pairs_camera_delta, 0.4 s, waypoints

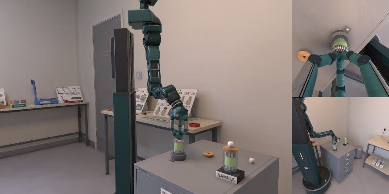R 175 207 1096, -1 99 11, -70 -9 71, 4, tips 0 -9 152, 7 4 152, -12 7 152. Base. Camera 422, -2 -100 -8

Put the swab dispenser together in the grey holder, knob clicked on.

position x=+1 y=+21 z=+1 rotation rx=-0.2 ry=+0.0 rz=-0.1 grip=-4 thumb thumb_x=+0 thumb_y=+11 thumb_z=-6 index index_x=-15 index_y=-8 index_z=-10 middle middle_x=+16 middle_y=-10 middle_z=-11 | base forward=+0 left=+0 turn_left=+0.0
